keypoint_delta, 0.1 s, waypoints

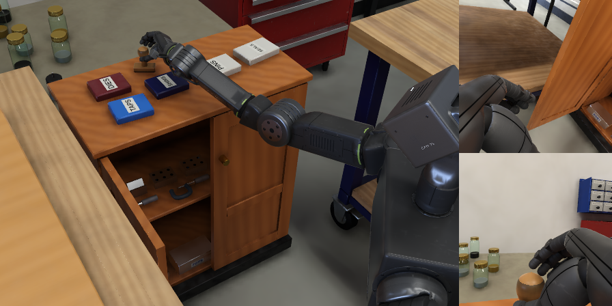R -226 815 1345, -73 60 33, 1 -47 88, 39, tips 13 14 104, 18 66 105, 3 66 105, -10 67 103, -24 69 92. L 100 1165 660, -14 60 79, 94 -18 30, 81, tips 13 10 103, 18 -89 104, 3 -89 105, -11 -90 102, -24 -88 86. Camera 1661, 1 66 75, 100 -2 0

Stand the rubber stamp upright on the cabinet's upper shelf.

R498502500500502497501498505t500498500i500501500m500500500r500500500l500501500 L500500499500499501500499501
